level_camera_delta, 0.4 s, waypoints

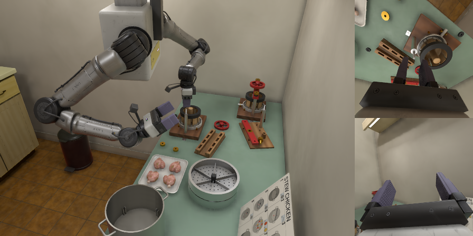R -22 500 812, 85 -49 19, 17 -9 -98, 94. L 49 712 1254, 1 100 0, -4 0 100, 27. Base. Camera 1757, 0 54 84, 100 0 0

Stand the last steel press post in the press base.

L500500500500500500500 B498493470
